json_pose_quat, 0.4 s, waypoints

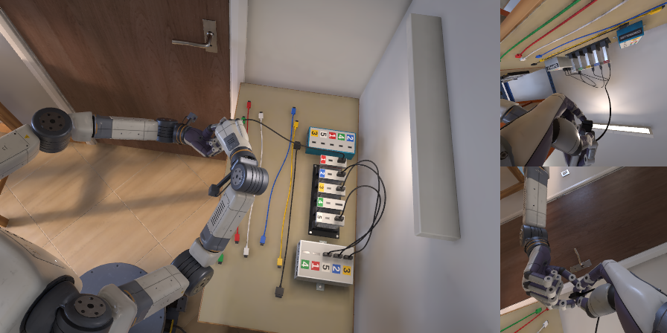R 654 -204 1051, 62 20 -76, 28 84 46, 3, tips 13 35 124, 28 50 125, 8 56 126, -10 43 56, -22 42 51. L 658 -193 1030, 35 -57 75, 23 82 52, 11, tips 15 -29 124, 15 -67 125, 6 -43 71, -10 -40 66, -21 -39 59. Base. Camera 207 -480 2000, 37 17 -91, 50 -86 4
{"right": {"position": [0.654, -0.204, 1.051], "rotation": [0.298, 0.214, 0.913, 0.181], "gripper": 0.003, "thumb": [0.013, 0.035, 0.124], "index": [0.028, 0.050, 0.125], "middle": [0.008, 0.056, 0.126], "ring": [-0.010, 0.043, 0.056], "little": [-0.022, 0.042, 0.051]}, "left": {"position": [0.658, -0.193, 1.030], "rotation": [0.933, 0.291, 0.204, -0.059], "gripper": 0.011, "thumb": [0.015, -0.029, 0.124], "index": [0.015, -0.067, 0.125], "middle": [0.006, -0.043, 0.071], "ring": [-0.010, -0.040, 0.066], "little": [-0.021, -0.039, 0.059]}, "base": [0.000, 0.000, 0.000]}

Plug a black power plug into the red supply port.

{"right": {"gripper": 0.000, "thumb": [0.019, 0.064, 0.112], "index": [0.021, 0.038, 0.120], "middle": [0.006, 0.043, 0.118], "ring": [-0.010, 0.043, 0.055], "little": [-0.021, 0.041, 0.051]}, "left": {"gripper": 0.010, "thumb": [0.015, -0.028, 0.124], "index": [0.015, -0.065, 0.125], "middle": [0.006, -0.044, 0.074]}}
